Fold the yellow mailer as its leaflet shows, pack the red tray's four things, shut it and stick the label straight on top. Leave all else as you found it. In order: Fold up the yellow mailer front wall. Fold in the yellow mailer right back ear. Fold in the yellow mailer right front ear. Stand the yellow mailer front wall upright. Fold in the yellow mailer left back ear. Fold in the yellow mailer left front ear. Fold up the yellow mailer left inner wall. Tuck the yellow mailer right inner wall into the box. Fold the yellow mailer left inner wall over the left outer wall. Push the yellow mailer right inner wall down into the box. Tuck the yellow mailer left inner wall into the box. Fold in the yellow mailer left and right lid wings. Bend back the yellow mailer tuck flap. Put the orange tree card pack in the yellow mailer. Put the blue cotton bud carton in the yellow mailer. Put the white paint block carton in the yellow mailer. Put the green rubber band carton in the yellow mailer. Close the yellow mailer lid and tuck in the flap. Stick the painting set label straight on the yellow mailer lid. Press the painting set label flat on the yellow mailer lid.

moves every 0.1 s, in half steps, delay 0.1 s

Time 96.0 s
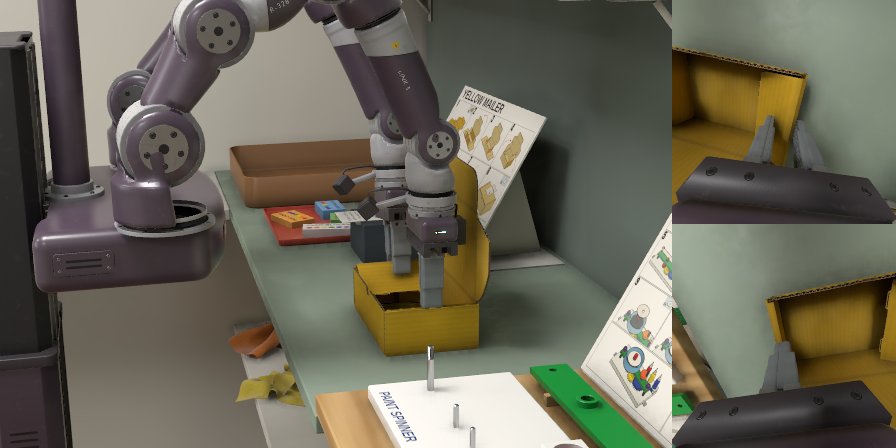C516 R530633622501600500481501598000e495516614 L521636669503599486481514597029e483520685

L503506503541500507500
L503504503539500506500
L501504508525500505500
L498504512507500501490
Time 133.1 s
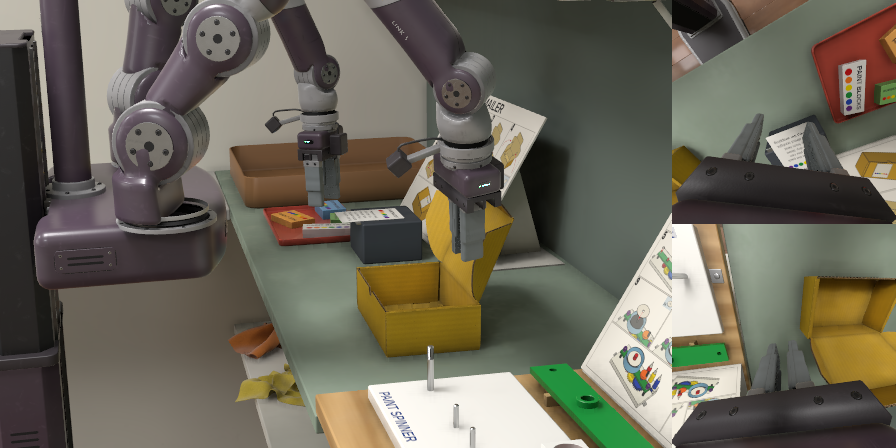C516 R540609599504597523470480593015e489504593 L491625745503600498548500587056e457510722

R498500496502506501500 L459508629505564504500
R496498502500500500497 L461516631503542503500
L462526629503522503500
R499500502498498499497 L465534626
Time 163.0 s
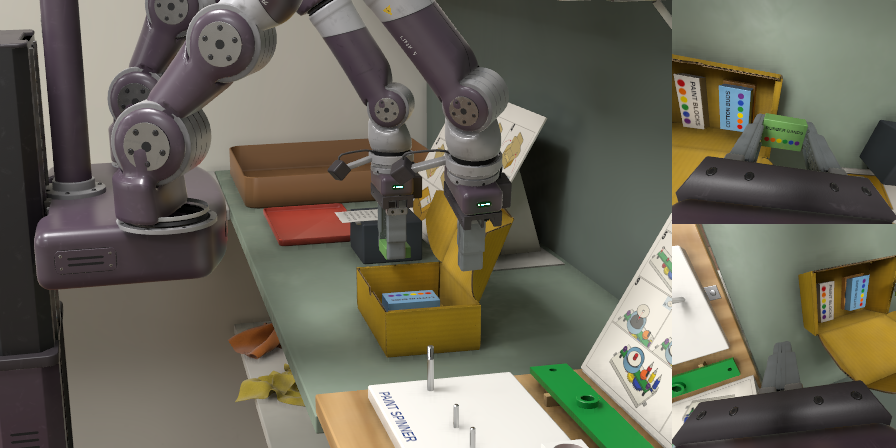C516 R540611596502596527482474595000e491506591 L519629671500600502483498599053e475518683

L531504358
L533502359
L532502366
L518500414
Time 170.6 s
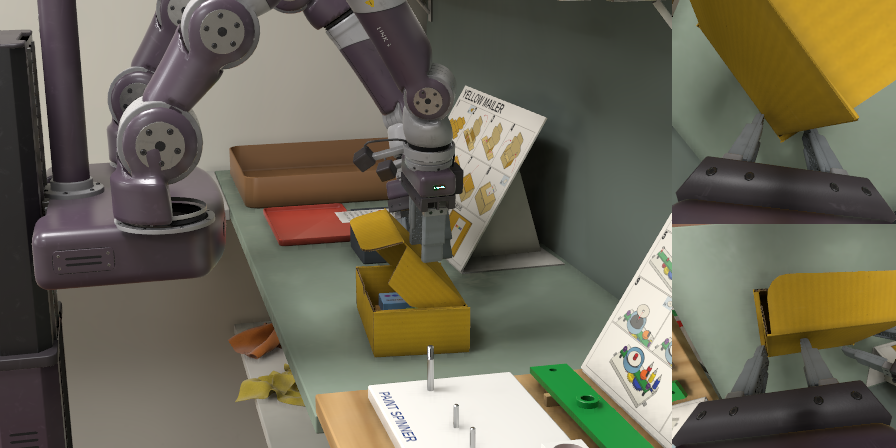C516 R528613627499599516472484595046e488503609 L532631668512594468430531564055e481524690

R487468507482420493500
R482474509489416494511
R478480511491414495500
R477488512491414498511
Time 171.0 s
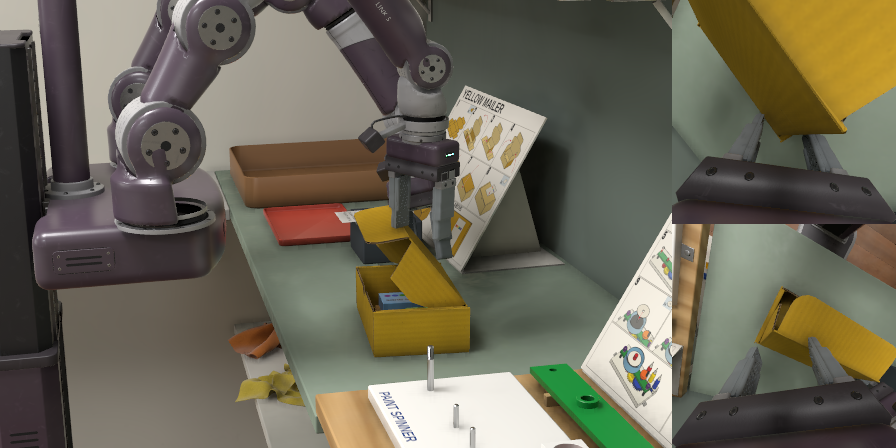C516 R526607628499600503424497565066e482500613 L532631668512594467430531564055e481524690

R474504513489416504500
R474518513488418506500
R471528513488418508500
R474528513488428508500
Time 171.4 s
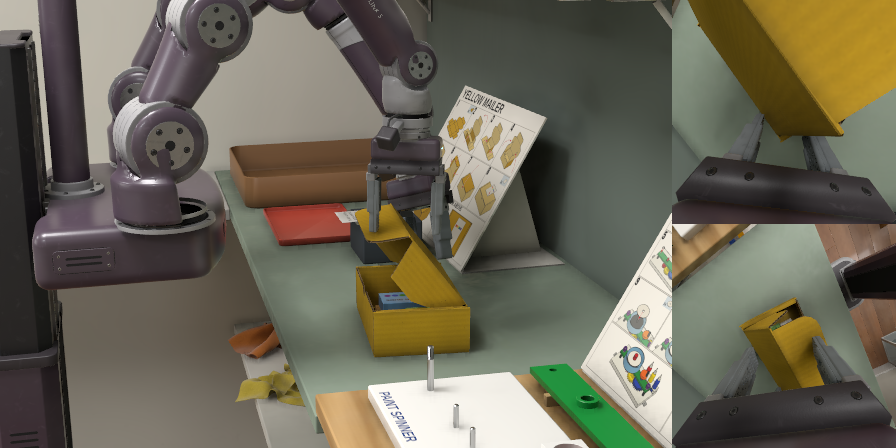C516 R520609631498600494400498509077e480499616 L532631668512594467429531564055e481524690

R484516507493458505500
hold
R500500500
hold
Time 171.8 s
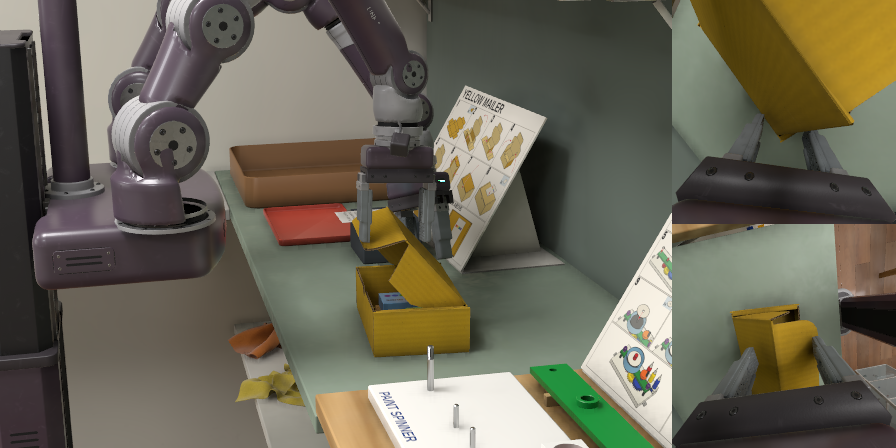C516 R517612632497599489402495483077e481501620 L532631668512594467429531564055e481524690

hold
hold
R503500503
hold
hold
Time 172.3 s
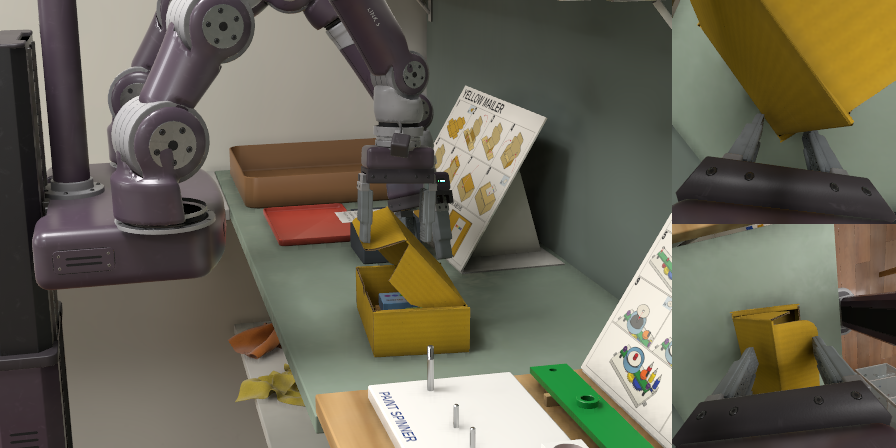C516 R518612632497599489402495483077e481501620 L532631668512594467429531564055e481524690

hold
R493504502500508500500
R486510501500514500492
R489522501500512500500
R494528501498504499507
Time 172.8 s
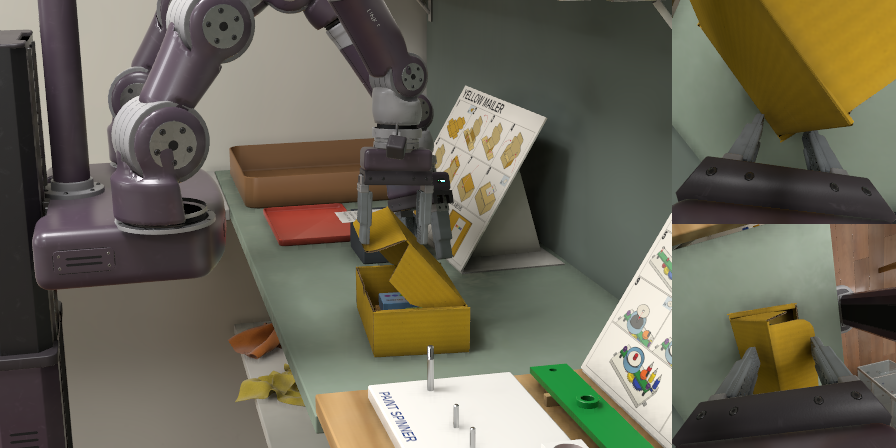C516 R516613632496599489401495488069e481501620 L532631668512594467429531564055e481524690

R502530501499500492500
R507528501501500486497
R512528502501500483500
R514530501501500486496
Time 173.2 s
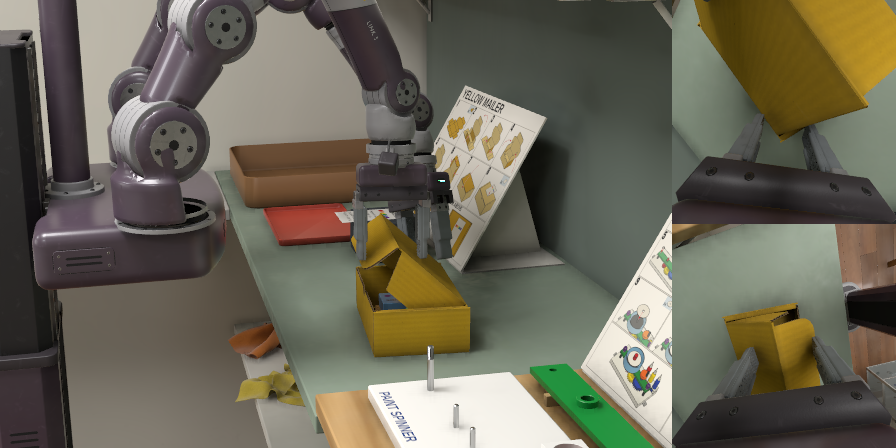C516 R517619632501599490400500490073e483503622 L532631668512594467430531564055e481524690

R516526503500500487500
R512522502500500490487
R503518503501500493500
R494518501501500498497
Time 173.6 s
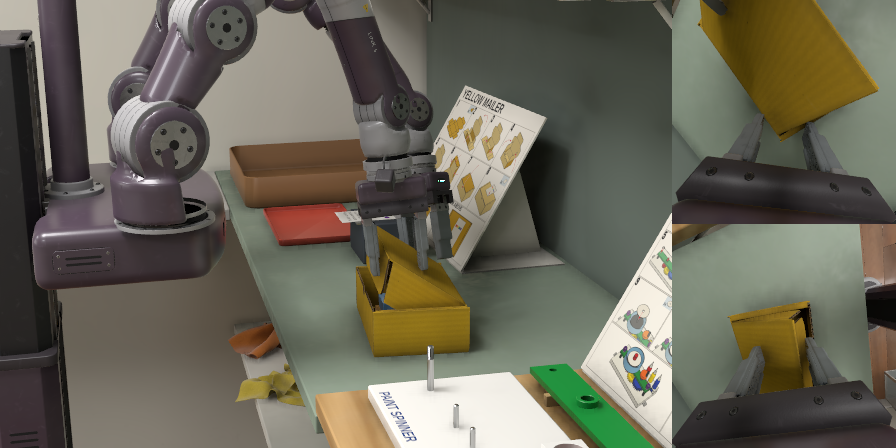C516 R519624632511599490401510490057e485505623 L532631668512594467430531564055e481524691

R493518499498500499500
R488520498498500499500
R478524498499500504500
R468528498498500512508
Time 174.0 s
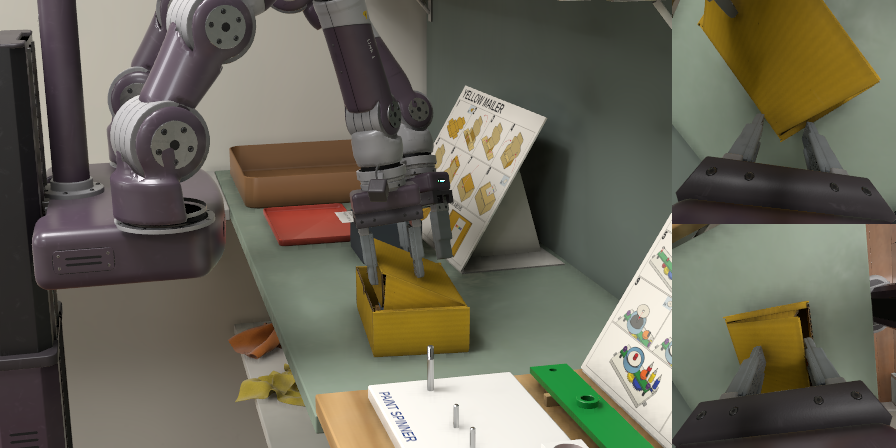C516 R518627632514599491401513491056e485507625 L532631668512594467430531564055e481524690

R468528495497500516500
R474528497497500516513 L500510500
R484522497498500512500
R491516498499498507500
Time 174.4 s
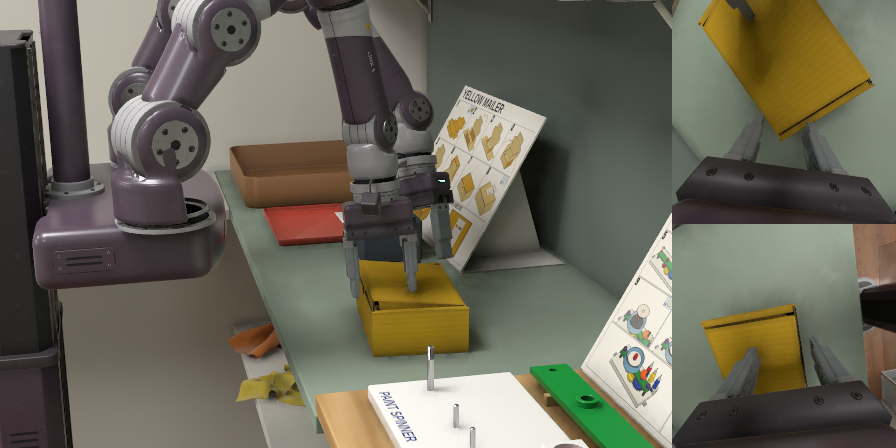C516 R513632632507599490401506491071e488510626 L532631668512594467430531564055e481524691

R494510498
R495502496 L499506502503504497500
R501480493500500503500 L491478514508516496500
R513458484505500504500 L483448530517532498497
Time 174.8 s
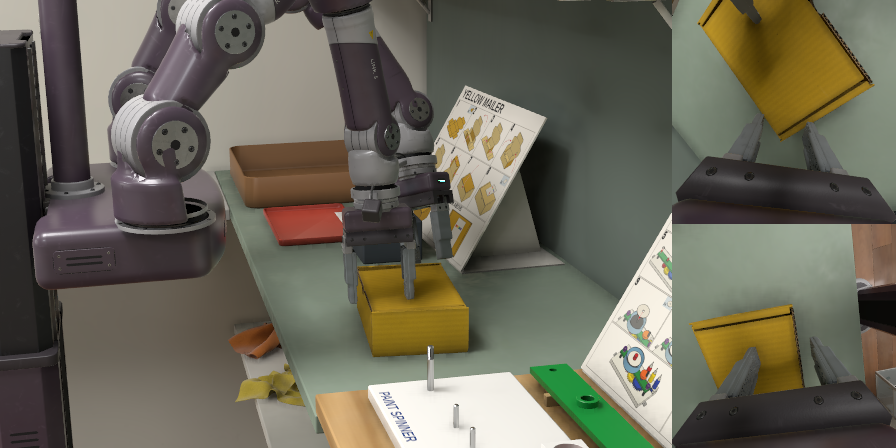C516 R512633632504599490401503490071e490511627 L532631668511594468430531565055e481524690

R546454460515500504500 L473430540527552499500
R575468430525500505460 L462434544537568499488
R595478415531500507460 L461440545541576500500
R595482418529500506467 L466446542540574502500
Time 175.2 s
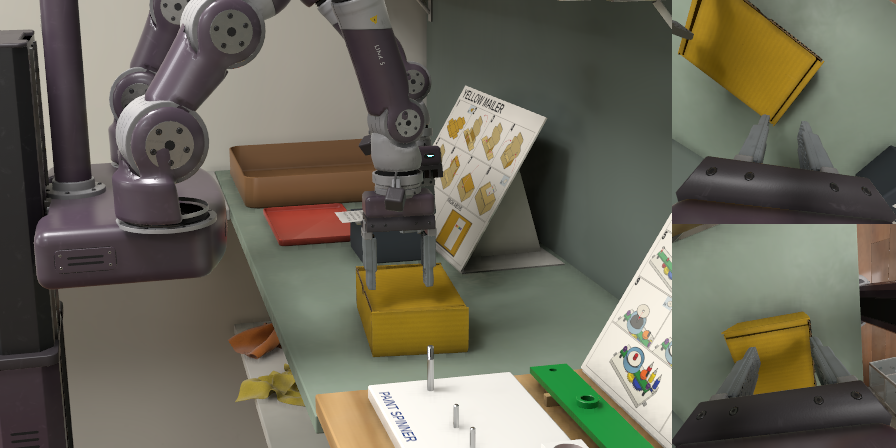C516 R521626624501600500400501490061e491507615 L527620676504598481457519588040e475515690

R560488448519500502500 L476466529527548501500
R520494482 L489486514
L494496508503504503500
L496498505
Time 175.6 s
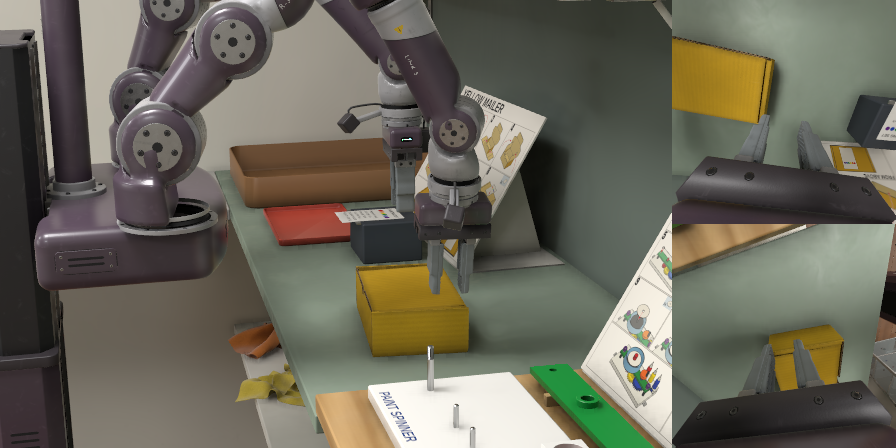C516 R535624612498599514400499490028e496510603 L523613681501600499490501599040e470510688

R499500502
hold
hold
hold
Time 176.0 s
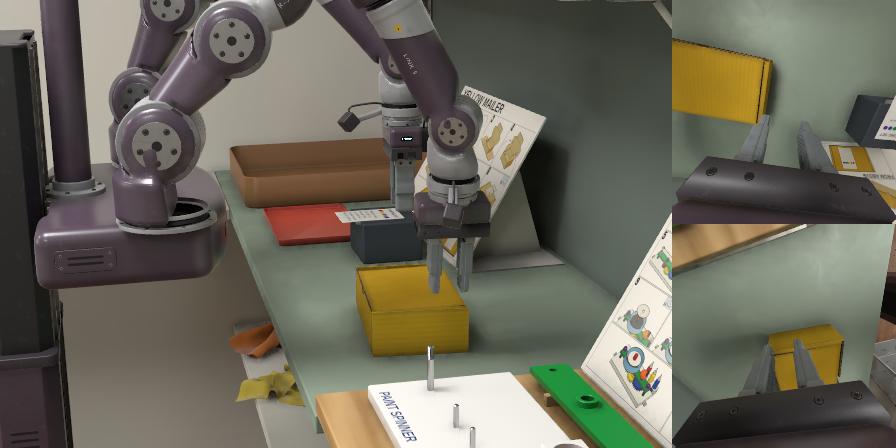C516 R535624612498599514400500490028e496510603 L523613681500600500490500600040e470510688

hold
hold
hold
R496498499 L497500500
